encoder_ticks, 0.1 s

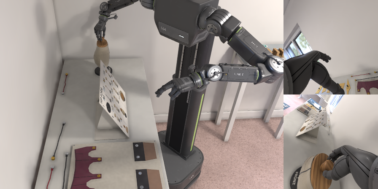R joints 104 136 -124 78 -54 61 86, 98 -622 274, 0 0 -100, 93 36 0, 30, tips 13 18 105, 20 60 106, 5 61 106, -8 34 56, -18 33 50. L joints -20 66 10 133 38 -27 41, 470 260 463, 50 -35 -79, -81 14 -57, 81, tips 13 10 103, 20 -89 104, 5 -89 105, -8 -33 56, -18 -33 50. Torso joints 924. Base. Camera 1168 784 1124, -58 -54 -60, -70 71 4
3236,3590,635,2936,1430,2741,3026,30,13,18,105,20,60,106,5,61,106,-8,34,56,-18,33,50,1817,2795,2166,3562,2482,1740,2517,81,13,10,103,20,-89,104,5,-89,105,-8,-33,56,-18,-33,50,924,0,0,2048

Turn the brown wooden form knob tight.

3236,3590,634,2935,1430,2741,3025,13,14,34,101,19,52,104,5,53,103,-8,34,54,-18,33,48,1817,2795,2166,3562,2482,1740,2517,81,13,10,104,20,-89,104,5,-89,105,-9,-33,55,-17,-33,50,924,0,0,2048
